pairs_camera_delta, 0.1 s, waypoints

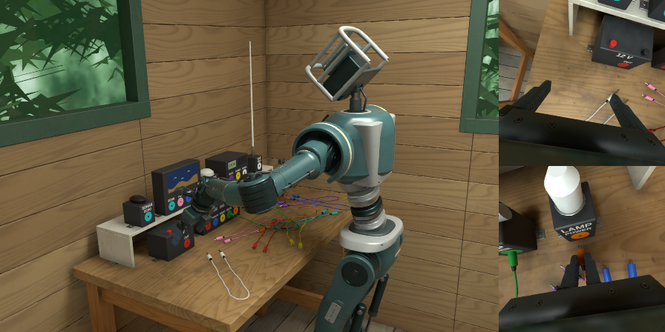R 151 134 2177, -40 78 49, 54 -23 81, 12. L -201 225 1477, -39 77 50, 55 -24 80, 110. Base. Camera 1559, -3 -97 -26

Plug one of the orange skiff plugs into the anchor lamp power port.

R: position x=+0 y=-2 z=+2 grip=-12 | L: position x=+0 y=+0 z=+0 | base forward=+0 left=+0 turn_left=+0.0
